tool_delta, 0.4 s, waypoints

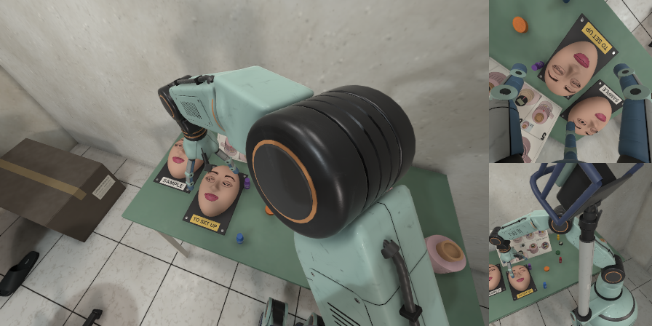R -106 524 352, 9 100 -3, -98 10 16, 142, tips 0 -80 147, 69 40 147, -69 40 147. Base. Camera 707, 0 82 58, 100 0 0

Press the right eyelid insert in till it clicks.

R506493482500501500500t500498499i502501499m498501499 B500500500
